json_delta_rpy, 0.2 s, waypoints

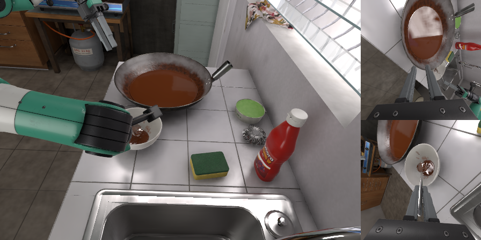R 311 -133 109, -13 62 -77, 36 -69 -62, 9. L 242 214 173, 44 -43 -79, 66 -43 61, 24. Base. Camera 416 -484 513, 9 71 -70, 100 -5 7

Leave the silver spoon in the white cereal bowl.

{"right": {"position": {"x": -3.0, "y": -1.0, "z": -7.6}, "rotation": {"roll": -13.6, "pitch": -19.6, "yaw": 19.1}, "grip": 0.00}, "left": {"position": {"x": 0.0, "y": 0.1, "z": 0.1}}, "base": {"forward": 0.0, "left": -0.1, "turn_left": 0.0}}
